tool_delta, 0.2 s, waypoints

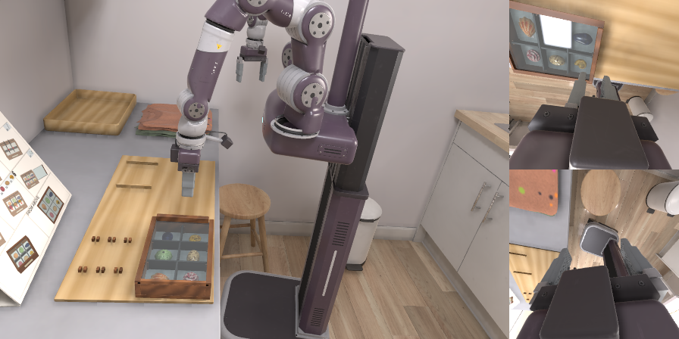R 32 412 1526, 0 100 0, 88 0 48, 94. L -109 528 842, -1 100 0, -6 0 100, 30. Base. Camera 1488, 6 47 88, 99 -12 0

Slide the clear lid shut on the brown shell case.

done
